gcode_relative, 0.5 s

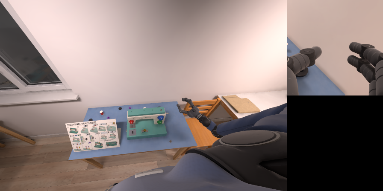R 583 -596 1018, 97 26 -2, 24 -86 45, 55, tips 0 -39 176, 15 38 178, -15 38 178. Base. Head -20 45. Camera 130 -38 1745, 66 -24 -71, -34 -94 0

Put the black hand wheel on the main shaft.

G91 G1 X8.7 Y18.2 Z-64.4 A-11.2 B23.1 C-0.8 S55.1
M100 (base) 0.1 0.3 0.0
